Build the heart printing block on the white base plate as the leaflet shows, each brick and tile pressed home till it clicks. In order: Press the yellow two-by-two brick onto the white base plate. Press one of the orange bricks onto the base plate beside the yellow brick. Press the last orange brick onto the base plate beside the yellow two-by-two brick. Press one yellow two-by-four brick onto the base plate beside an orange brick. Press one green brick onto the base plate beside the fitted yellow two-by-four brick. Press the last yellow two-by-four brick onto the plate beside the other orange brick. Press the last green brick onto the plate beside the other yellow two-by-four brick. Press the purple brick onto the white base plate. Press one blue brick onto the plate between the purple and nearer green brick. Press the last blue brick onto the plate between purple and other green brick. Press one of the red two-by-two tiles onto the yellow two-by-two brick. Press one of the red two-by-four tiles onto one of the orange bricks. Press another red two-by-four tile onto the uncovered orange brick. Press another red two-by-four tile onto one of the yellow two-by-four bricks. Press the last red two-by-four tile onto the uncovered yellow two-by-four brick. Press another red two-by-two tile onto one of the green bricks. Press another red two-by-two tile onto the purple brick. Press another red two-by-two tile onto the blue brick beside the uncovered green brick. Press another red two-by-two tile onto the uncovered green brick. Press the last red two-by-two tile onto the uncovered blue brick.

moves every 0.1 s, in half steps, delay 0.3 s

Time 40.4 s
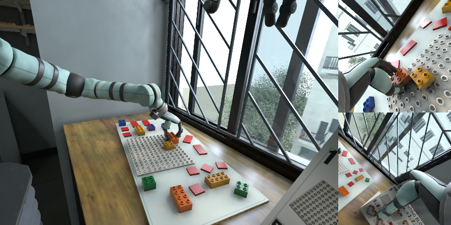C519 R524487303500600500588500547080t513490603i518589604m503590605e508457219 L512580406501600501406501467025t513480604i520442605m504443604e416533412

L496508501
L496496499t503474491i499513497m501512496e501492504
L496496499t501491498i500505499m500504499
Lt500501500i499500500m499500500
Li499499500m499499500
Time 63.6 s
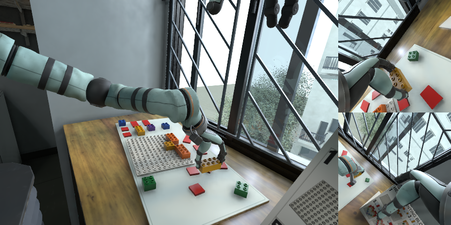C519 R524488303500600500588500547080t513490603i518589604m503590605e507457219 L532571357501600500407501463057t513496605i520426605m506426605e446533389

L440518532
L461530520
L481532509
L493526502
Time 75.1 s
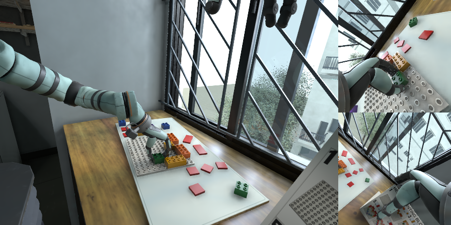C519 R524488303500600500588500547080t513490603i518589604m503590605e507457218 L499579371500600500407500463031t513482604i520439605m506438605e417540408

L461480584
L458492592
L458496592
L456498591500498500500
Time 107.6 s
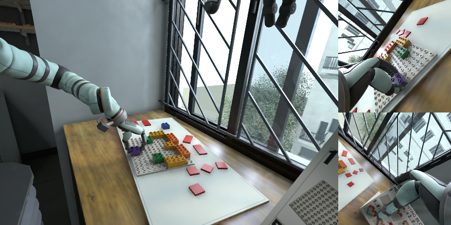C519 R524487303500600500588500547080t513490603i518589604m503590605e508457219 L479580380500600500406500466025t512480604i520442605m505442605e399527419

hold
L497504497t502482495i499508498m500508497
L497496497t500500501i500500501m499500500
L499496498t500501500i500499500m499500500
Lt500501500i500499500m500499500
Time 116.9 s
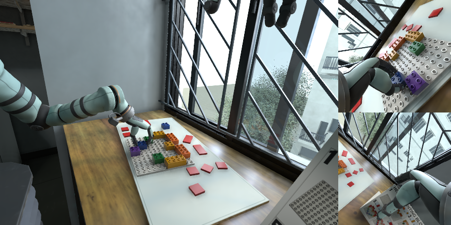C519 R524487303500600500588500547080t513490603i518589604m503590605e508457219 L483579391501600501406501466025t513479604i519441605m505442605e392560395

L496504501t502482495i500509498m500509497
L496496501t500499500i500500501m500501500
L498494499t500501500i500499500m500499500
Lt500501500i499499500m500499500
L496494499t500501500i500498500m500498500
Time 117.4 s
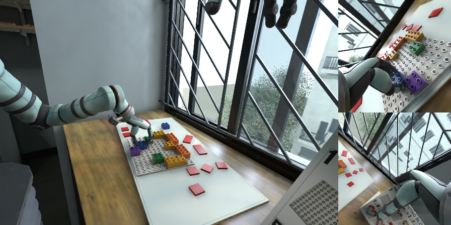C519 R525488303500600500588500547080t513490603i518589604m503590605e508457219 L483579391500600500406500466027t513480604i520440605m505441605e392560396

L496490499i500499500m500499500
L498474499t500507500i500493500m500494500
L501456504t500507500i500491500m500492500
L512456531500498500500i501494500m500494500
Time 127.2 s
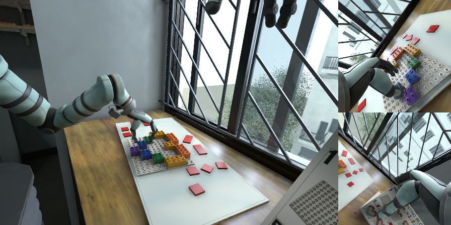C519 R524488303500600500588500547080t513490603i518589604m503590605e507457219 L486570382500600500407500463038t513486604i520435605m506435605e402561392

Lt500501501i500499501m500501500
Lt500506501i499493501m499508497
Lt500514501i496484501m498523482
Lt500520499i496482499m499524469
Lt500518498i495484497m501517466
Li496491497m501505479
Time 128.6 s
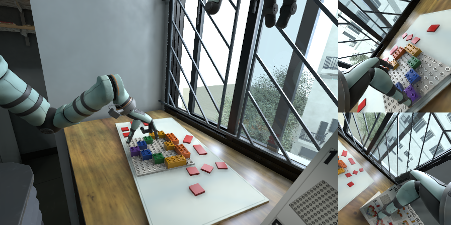C519 R524488303500600500588500547080t513490603i518589604m503590605e507457219 L485570383500600500407500463055t512508604i513417604m505463563e400561393

L447510582500494500500t496502492i500503498e433488516
L449512583500492500500
L453512576t499500488
L458512565502494501500
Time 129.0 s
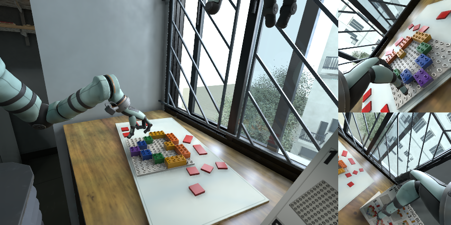C519 R524488303500600500588500547080t513490603i518589604m503590605e507457219 L478572395500600500409500459032t513491606i513431592m505463563e389559397

L464518552t500497495
L475522536502496501500t500496498
L487522517t500497500i500503499m500500499
L497520503t500501501i500500499
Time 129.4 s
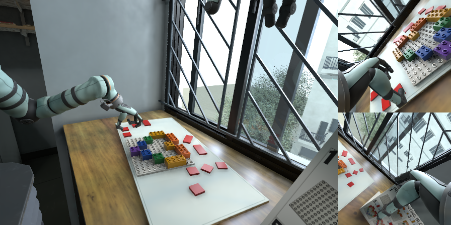C519 R524488304500600500588500547080t513490603i518589604m503590605e508457219 L466576414500600500411500455031t513492592i513433591m505464563e374555399

L500512500t500499499i500499500
hold
hold
hold
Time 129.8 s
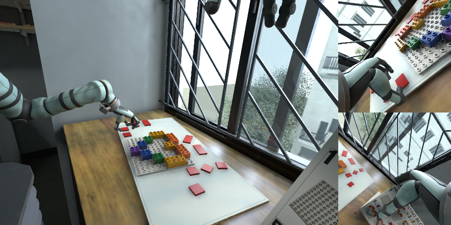C519 R524488304500600500588500547080t513490603i518589604m503590605e508457219 L464581418499600500411500454027t513489592i513435591m505463562e373556398

Lm500500501
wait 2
L498510499
L498522501500498500500
L498522501
L500518500
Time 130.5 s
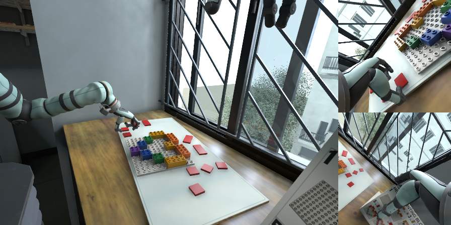C519 R524488304500600500588500547080t513490603i518589604m503590605e507457219 L464581418499600501411500453027t513488590i513433591m505464563e372556397

hold
L499502498
Lt501500500
hold
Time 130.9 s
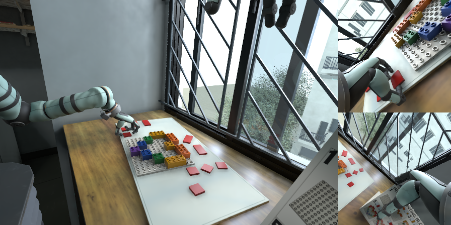C519 R524488304500600500588500547080t513490603i518589604m503590605e508457219 L464586418499600501412500453027t513488590i513434591m505464563e372558395

Lt501498500i500502501
Lt501496500i500504501
hold
Lt500497500i500505501
hold
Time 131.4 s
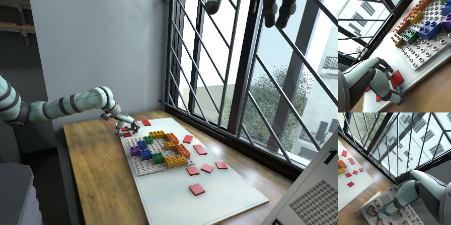C519 R524488304500600500588500547080t513490603i518589604m503590605e508457219 L464586418500600501412500453025t513486590i513434591m505464563e372558395

Lt500498500
L497502497i501505500
Lt501498500
hold
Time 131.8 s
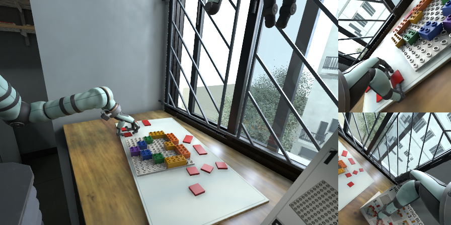C519 R524488304500600500588500547080t513490603i518589604m503590605e508457219 L464586418500600501412500452022t513484590i513435591m505464563e372558395

Lt500497500i500505500
Li500504501
Li500504501
Lt500502500i500501500m500500499
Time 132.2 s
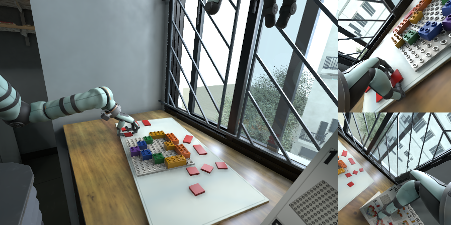C519 R524488304500600500588500547080t513490603i518589604m503590605e508457219 L464586418500600501412500453019t514482590i514437591m505464563e372558395

Lt500500499i500503499m500500498
Lt500498499i500504499m500500497
hold
Li500504500m500500497
Lt500498500
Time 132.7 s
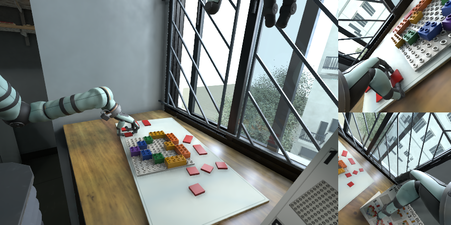C519 R524488304500600500588500547080t513490603i518589604m503590605e508457219 L464587418500600501412500453018t514481590i514438591m505463562e372558395

Lm501500497
hold
Lt501497500i501504500m500500497
hold
Lm500500498
Lm500499498
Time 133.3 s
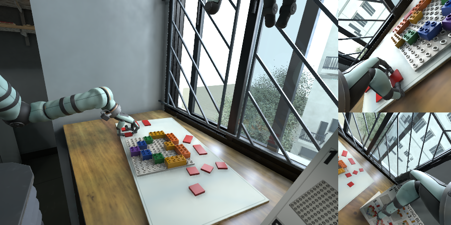C519 R524488304500600500588500547080t513490603i518589604m503590605e508457219 L464587418500600501412500453016t514480590i514439590m506463556e372558395

hold
Li500505499
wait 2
L498492499
L498480499
L498464499
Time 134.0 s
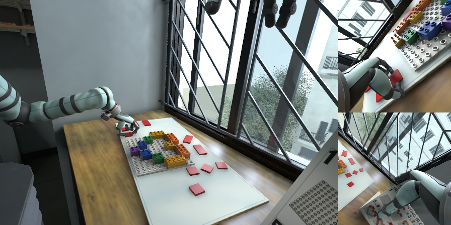C519 R524488304500600500588500547080t513490603i518589604m503590605e508457219 L464587418499600501412500453016t514480590i514439590m505462553e372558395

L501452496
L521448485500502500500t500496498
L543452475500504500500e552498513
L563470464500506500500
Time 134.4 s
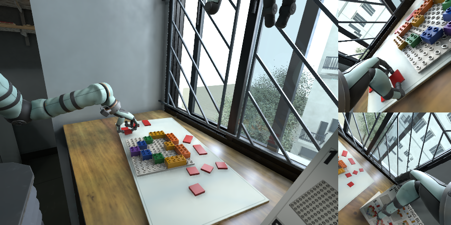C519 R524488304500600500588500547080t513490603i518589604m503590605e508457219 L464582418499600501412500453016t514480591i514440591m505462553e372556397

L576486456500506500500
L581496451500504500500
L581496451499504498500
L581496453499506498500
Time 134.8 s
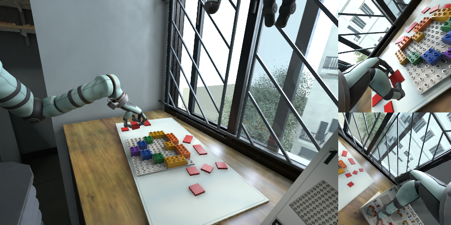C519 R524488304500600500588500547080t513490603i518589604m503590605e507457219 L475574412499600501410500456016t514480590i514440591m505462553e383555400

L579496452501506498500
L574498455501506498500
L566500461
L551508469500504500500
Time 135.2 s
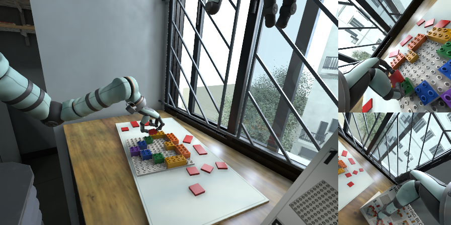C519 R524488304500600500588500547080t513490603i518589604m503590605e507457219 L496574400499600500409500460016t514480590i514440591m505462553e405557397

L536514477
L520518487
L506518495
L498510499
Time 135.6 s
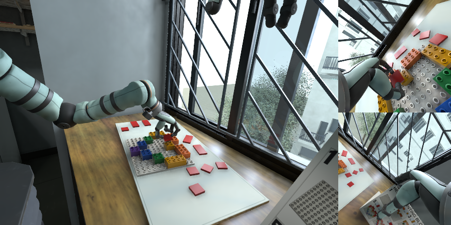C519 R524488303500600500588500547080t513490603i518589604m503590605e507457219 L508576393499600500407499462016t514480590i514440591m505462553e417556393

L498502501501502498500
L498502501
hold
hold
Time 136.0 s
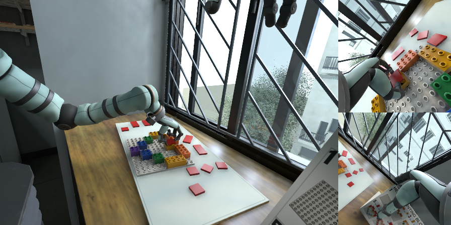C519 R524487303500600500588500547080t513490603i518589604m503590605e507457218 L509578393499600501407500463016t514480590i514440591m505462553e417556392

hold
L498500501
L496498501500502500500
L492498500
L490500497
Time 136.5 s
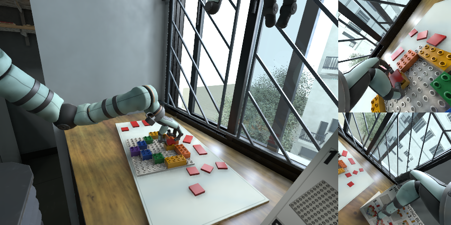C519 R524488303500600500588500547080t513490603i518589604m503590605e507457219 L509578393500600501407500463016t514480589i514440591m505462553e417556392

L492504498
L496506501t500498500i501504499
L498502501t500499500i500501500
L498498501t500501500i500499500
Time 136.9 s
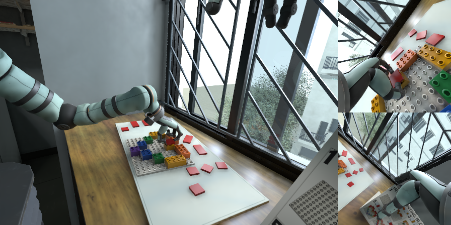C519 R524488303500600500588500547080t513490603i518589604m503590605e507457218 L508579392500600501407500464016t514480589i514440591m505462553e416557392

L499496502t500502500
L501494502t500503500i500498500
L500488500t500503500i500497500
L498482499t500501501i500502501m500501509
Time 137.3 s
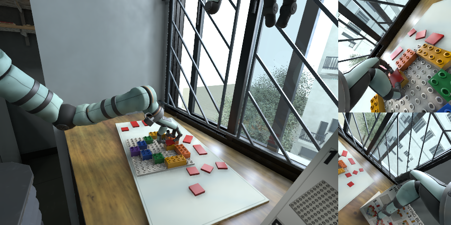C519 R524488303500600500588500547080t513490603i518589604m503590605e507457219 L508579392500600501407500464017t514480589i514439591m505462553e416557392

L496482499i500506501
L494488498
Lt500496500i500502499m500500501
Lt500498500i500502500m500500501
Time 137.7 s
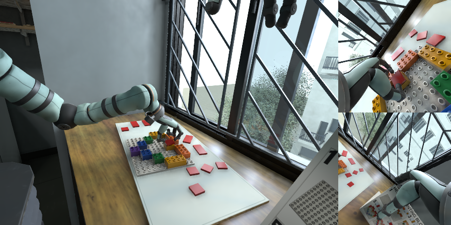C519 R524488304500600500588500547080t513490603i518589604m503590605e507457218 L509577393500600501407500464020t514483590i514437591m505463555e416556392

L498500499t500496500i500504500
Lt500496500
Lt500496500i500503500
L498498499t500496500
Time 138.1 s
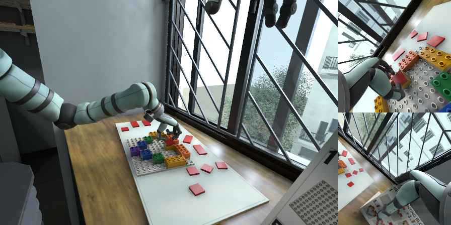C519 R524488303500600500588500547080t513490603i518589604m503590605e507457218 L508576393500600501407500464015t514481590i514443591m505464562e416556393

L498500499
L498502499t500500499i500502499
L498506499t501500500i500500499
L499512498i500501500
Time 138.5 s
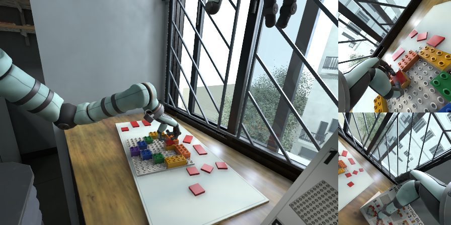C519 R524488303500600500588500547080t513490603i518589604m503590605e507457218 L508577393500600501407500464009t514477591i515446592m505464562e416556393

L497518497t500497499i500503499m500500498
L496522499m500500497
L498518499i500503500
L498518501m500500497
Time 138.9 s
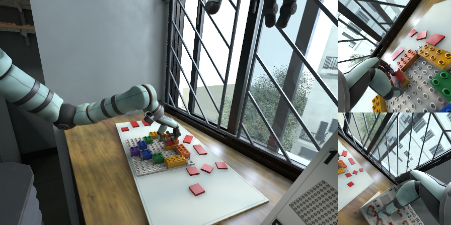C519 R524488303500600500588500547080t513490603i518589604m503590605e507457218 L508578393500600501407500464008t515476590i515447590m505464562e416557392

hold
hold
Lt501499501m500500497
hold
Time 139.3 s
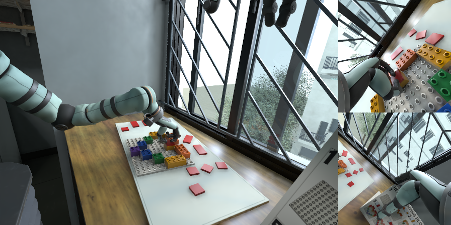C519 R524487303500600500588500547080t513490603i518589604m503590605e508457219 L508579392501600501407501464004t514473588i516450589m505464559e415557392

L496514501t501500502i500500502
L496502499i500499502m500499499
L500490500t500501502
L516480501500502500500i499498502m500500501
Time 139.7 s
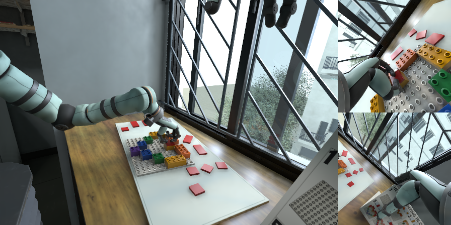C519 R524488303500600500588500547080t513490603i518589604m503590605e508457219 L508579392501600501407501464002t514472588i516451588m505464556e415557392

L537474501m500500502
L565480500500504500500t500504501i499495501m500500503
L585488500500506500500t499510502i498490501m500500505
L589496501t498514501i498486501m500500505
